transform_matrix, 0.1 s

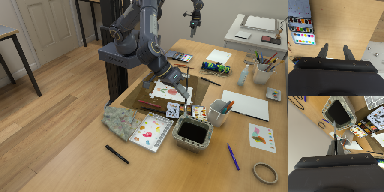R 598 -521 970, 67 17 -72, -66 58 -48, 7. L 348 365 872, 0 0 -100, -2 100 0, 50. Base. Camera 745 -1110 1438, -39 67 -63, 87 50 1
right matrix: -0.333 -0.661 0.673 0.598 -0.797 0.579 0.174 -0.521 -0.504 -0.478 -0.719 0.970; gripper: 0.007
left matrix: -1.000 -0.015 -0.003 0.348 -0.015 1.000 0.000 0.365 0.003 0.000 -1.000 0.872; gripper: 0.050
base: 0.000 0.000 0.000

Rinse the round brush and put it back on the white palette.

right matrix: -0.154 -0.733 0.662 0.574 -0.926 0.341 0.162 -0.516 -0.345 -0.589 -0.731 0.959; gripper: 0.000
left matrix: -1.000 -0.015 -0.003 0.348 -0.015 1.000 -0.001 0.365 0.003 -0.001 -1.000 0.872
